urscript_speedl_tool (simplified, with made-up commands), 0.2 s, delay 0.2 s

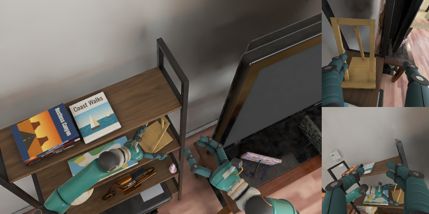R 99 855 323, -67 1 75, 70 35 62, 49, tips 0 -34 145, 12 33 147, -12 33 147. L -36 1204 480, 68 52 52, 61 0 -79, 126, tips 0 73 146, 12 -72 147, -12 -72 147. Camera 2235, 0 88 47, 100 0 0

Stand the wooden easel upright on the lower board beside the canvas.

right: speedl(in_tool([0.000, 0.000, 0.000, 0.00, 0.00, 0.00]), a=5)
right: rq_move(156)
right: set_thumb([0.000, 0.000, 0.000])
right: set_index([0.000, 0.000, 0.000])
right: set_middle([0.000, 0.000, 0.000])
left: speedl(in_tool([-0.014, 0.198, -0.029, -0.03, -0.02, -0.01]), a=5)
left: rq_move(0)
left: set_thumb([0.000, 0.000, 0.000])
left: set_index([0.000, 0.000, 0.000])
left: set_middle([0.000, 0.000, 0.000])
